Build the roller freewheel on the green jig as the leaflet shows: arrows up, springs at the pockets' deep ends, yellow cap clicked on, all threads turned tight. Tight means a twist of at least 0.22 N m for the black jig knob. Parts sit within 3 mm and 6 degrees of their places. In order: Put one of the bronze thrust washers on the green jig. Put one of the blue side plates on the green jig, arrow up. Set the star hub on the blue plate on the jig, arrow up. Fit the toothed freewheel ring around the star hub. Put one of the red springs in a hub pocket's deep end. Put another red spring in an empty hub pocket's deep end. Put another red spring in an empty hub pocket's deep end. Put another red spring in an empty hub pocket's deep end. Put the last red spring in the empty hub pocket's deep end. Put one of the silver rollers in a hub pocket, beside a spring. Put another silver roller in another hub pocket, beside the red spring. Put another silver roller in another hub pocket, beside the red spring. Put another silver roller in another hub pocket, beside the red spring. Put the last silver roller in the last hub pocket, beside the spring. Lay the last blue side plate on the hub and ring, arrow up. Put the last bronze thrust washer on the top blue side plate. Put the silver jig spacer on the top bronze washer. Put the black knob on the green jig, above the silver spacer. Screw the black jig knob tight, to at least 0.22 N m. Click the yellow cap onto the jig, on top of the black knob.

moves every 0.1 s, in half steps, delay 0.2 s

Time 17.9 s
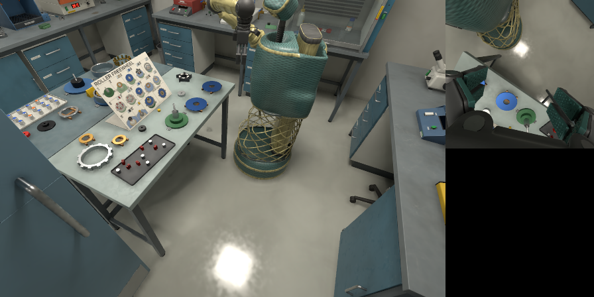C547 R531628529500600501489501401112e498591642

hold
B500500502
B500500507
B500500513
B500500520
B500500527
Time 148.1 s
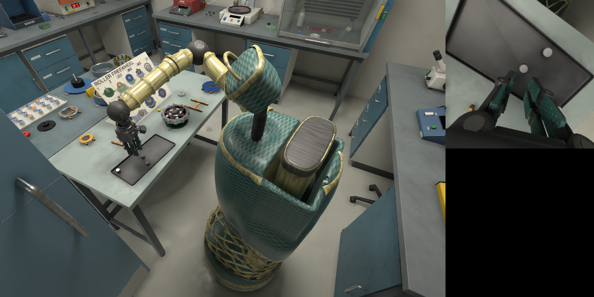C547 R400696428500600501477501403028e476616519

hold
R510514498
R518526496
R514530497
R508526499
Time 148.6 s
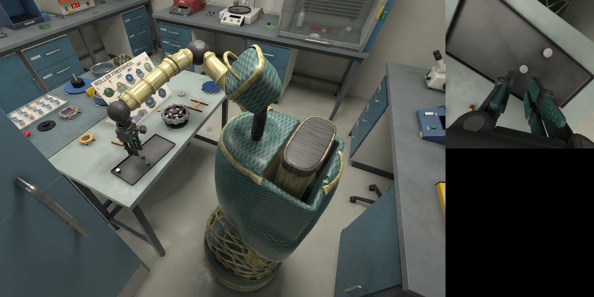C547 R401698428500600500477500403028e476616519

R504516499
hold
hold
R500498500500500500482
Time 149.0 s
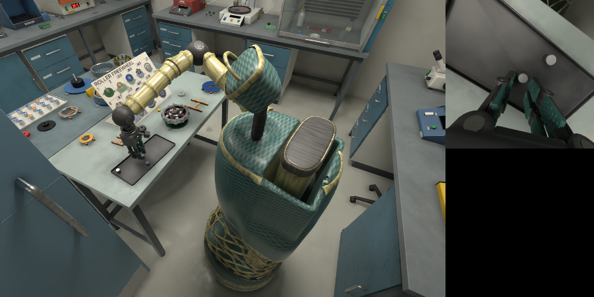C547 R403702428500600500477500403028e476617520

hold
R500500500
Re500508504
hold
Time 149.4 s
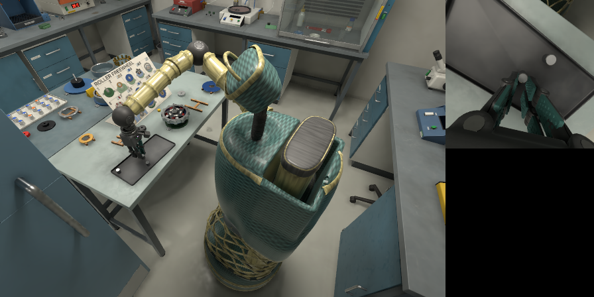C547 R403702428500600500477500403017e476617520

hold
hold
hold
R500482500
R500462500500498500500
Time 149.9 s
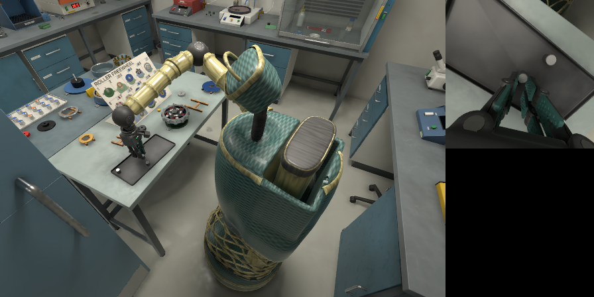C547 R403702428500600500477500403017e476618520

R503442507500490500500e517482506
R507434519500482500500e523488517
R512434543500474500500e538490533
R518438564500466500500e549494546
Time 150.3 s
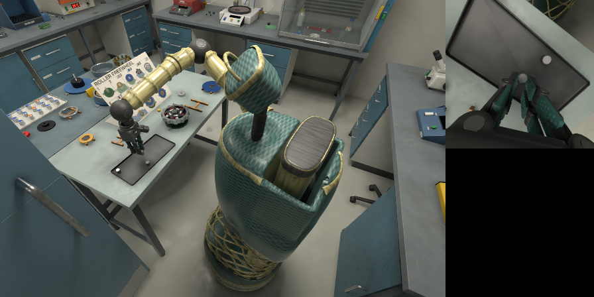C547 R403693429500600500482500402017e478615520

R525452583500462500500e559506559
R527470594499462498500e562514562
R530482602501464497500e567522564
R530488602502464499500e568526562
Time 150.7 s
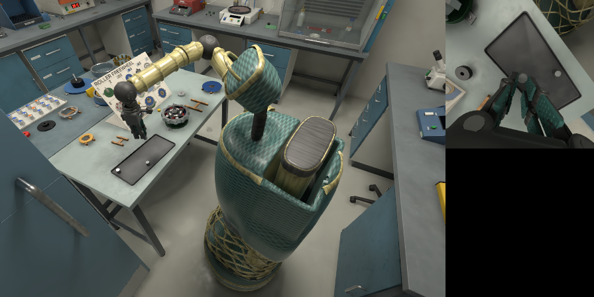C547 R408681447500600499512499401017e492615534

R531494604502464499500e569528559
R531500604502466499500e568530556
R531504604502466499500e569532553
R529504605502466499500e569530547
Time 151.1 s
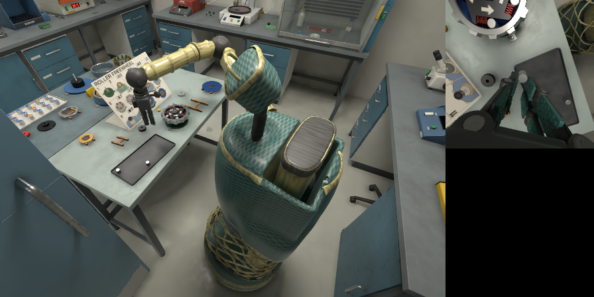C547 R414679467500600499535500406017e504619544

R529504600502466499500e569530542
R528504596502468499500e565530537
R524504585502472499500e556526530
R520504569502476499500e545522524
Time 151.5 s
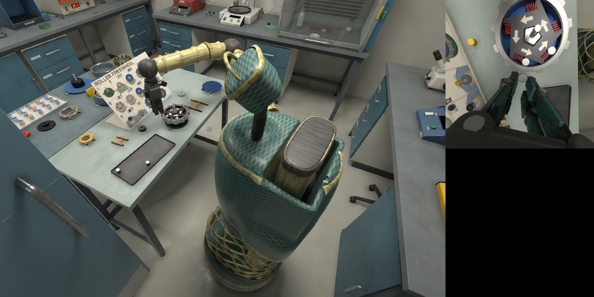C547 R420680489500600500558500418017e519627555

R514506548502482499500
R508508531500488500500
R503514514500492500500
R501520504
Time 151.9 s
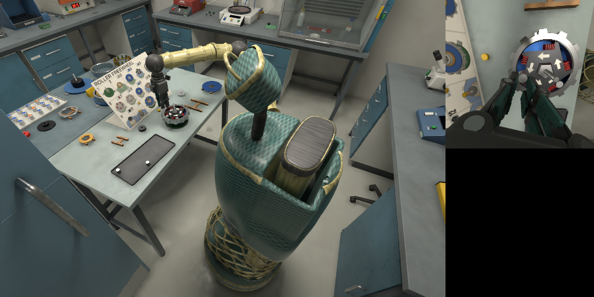C547 R424681503500600500570500429017e530632560

hold
R499504498
hold
hold
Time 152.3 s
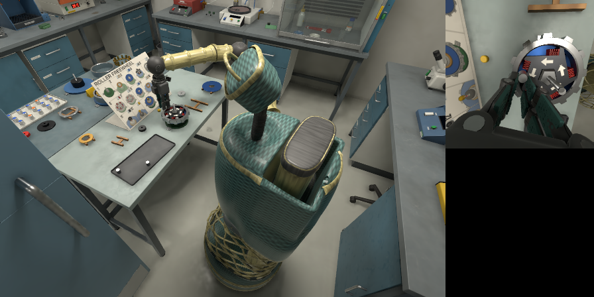C547 R425684504500600500572500431017e531633561

R500506500
R500512500
R499514498
R499516498
R500516500
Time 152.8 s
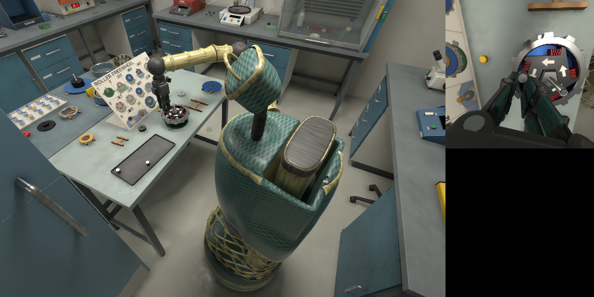C547 R425686504500600500572500430017e531634561

R500516500e499512503
Re499510503
R499504498
hold
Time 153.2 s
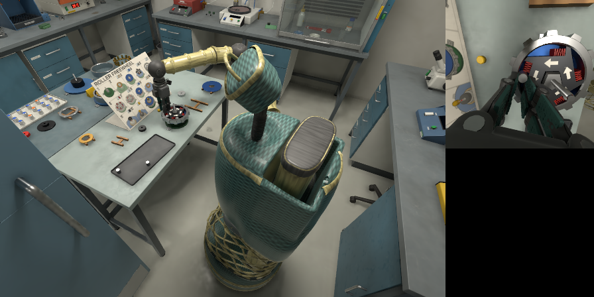C547 R425690504500600500572500430017e531635562

hold
R500500500500500500510
R502498499500500500508
hold
R499500498
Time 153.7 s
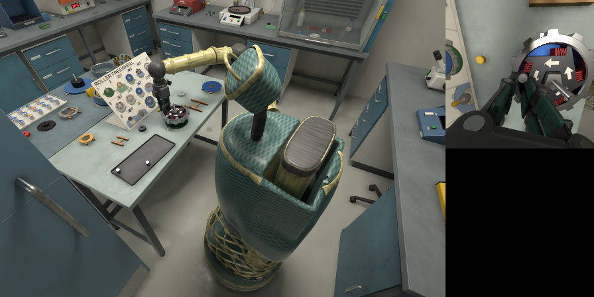C547 R424690504500600500572500430018e531636562

R499498498
R499486498500502500500
R495472493500506500500
R483468477500512500500e476482488
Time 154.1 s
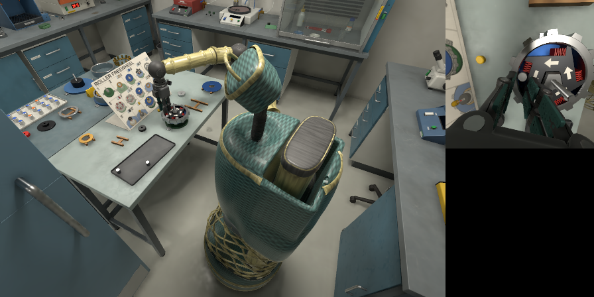C547 R425690504500600500572500430025e531636562

R467472457500520500503e456480480
R453482437500526500500e435476469
R443490423500528500500e421476461
R438496416500530500500e415476455
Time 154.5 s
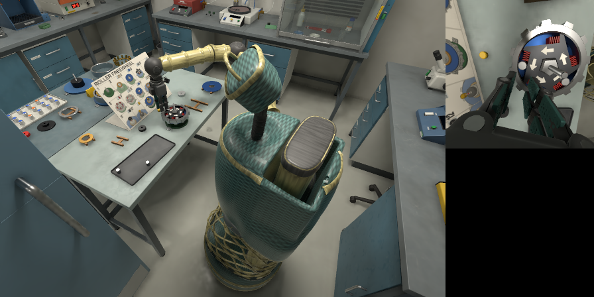C547 R421684499500600500565500424028e526632559

R438500415500530500500e415476451
R444502414500530500500e421478449
R449500410500530500500e424480447
R456500407499532503500e430480445
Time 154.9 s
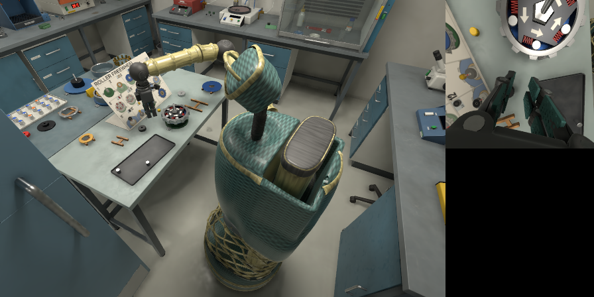C547 R408683482500600500547500412028e508626550

R466502404499534503500e439480446
R480502403498534501500e446478448
R492502400500534500500e453474449
R507502401501536502500e463472452
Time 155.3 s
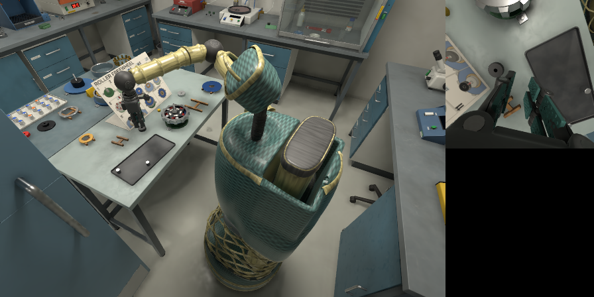C547 R399683462500600500524500403028e493622538

R523504403498536501500e471474457
R533506406498534501500e476472460
R535512412498534501500e478472459
R532520421498534501500e480478463
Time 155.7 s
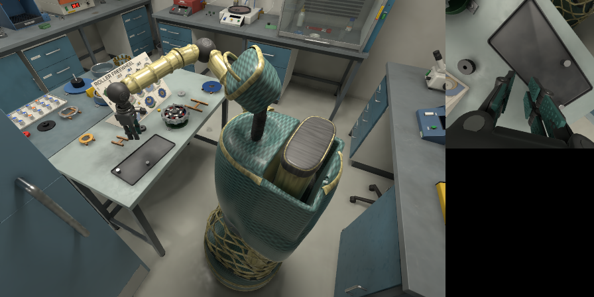C547 R400684440500600500497500400028e484616527

R528528434497532499500e479486467
R520536452499526498500e479494474
R512538470500520500500e485502482
R507534485498514501500
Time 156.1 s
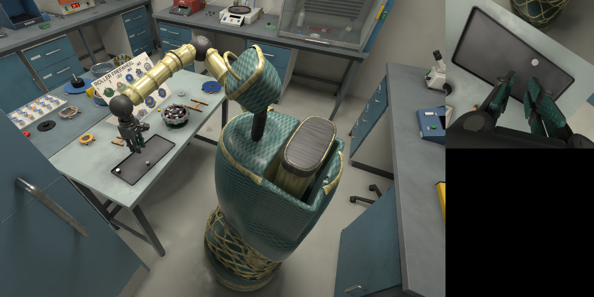C547 R407688423500600500472500404028e479611518

R502524495498508501500
R501512497
hold
R500500500
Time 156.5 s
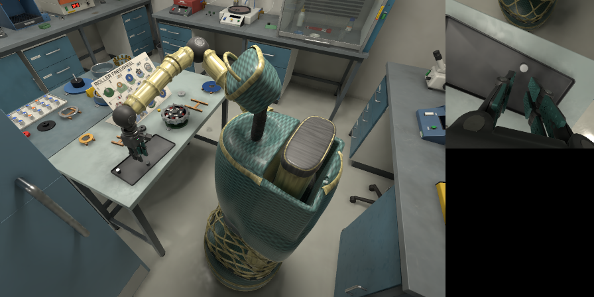C547 R409695419500600500461500408028e476611515

hold
hold
hold
R509512496
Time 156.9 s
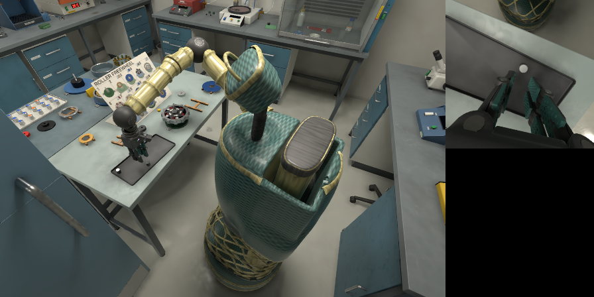C547 R409696419500600500461500408028e476611515

R518526496e497508503
R516530496e493514505
R507526497
R504516499
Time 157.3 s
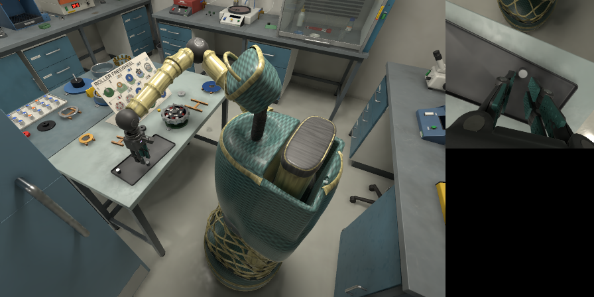C547 R411700418500600500461500408028e476613516

hold
hold
R499500498500500500482
R499500498
hold
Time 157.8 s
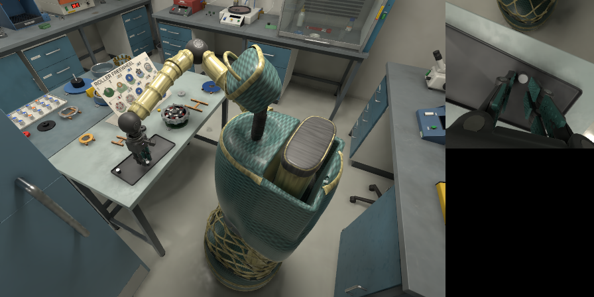C547 R412702418500600500461500408028e475613516

hold
hold
hold
R500478500
R501454504e513484501
